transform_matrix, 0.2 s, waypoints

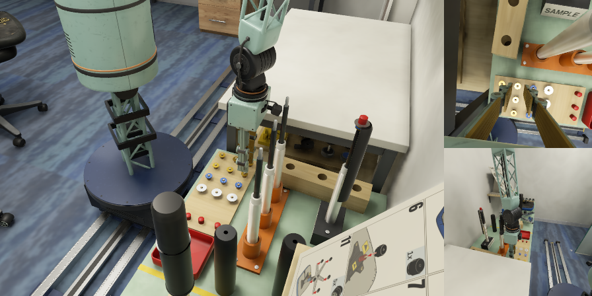R 220 -550 81, -1 0 -100, -78 -63 0, 34. Base. Camera -213 -1197 799, 36 67 -65, 88 -48 0
matrix: 0.626 -0.780 -0.005 0.220 -0.780 -0.626 0.004 -0.550 -0.007 0.002 -1.000 0.081; gripper: 0.034
base: 0.000 0.000 0.000

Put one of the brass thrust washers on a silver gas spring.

matrix: 0.626 -0.780 0.001 0.221 -0.780 -0.626 -0.001 -0.549 0.001 0.000 -1.000 0.065
